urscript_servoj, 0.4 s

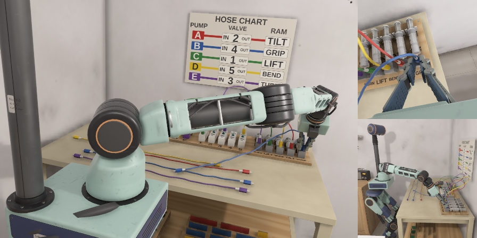R joints -113 -79 -110 47 -52 51 -30, 673 -480 869, 59 0 -81, 0 -100 0, 13. Torso joints 296. Camera -521 -281 1295, 92 24 -31, 28 -96 7
servoj([-1.9747, -1.3872, -1.9159, 0.8215, -0.8991, 0.8839, -0.5283])
rq_move(232)
set_torso([0.296])

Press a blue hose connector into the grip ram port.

servoj([-1.9777, -1.3875, -1.9155, 0.8160, -0.8992, 0.8880, -0.5293])
rq_move(204)
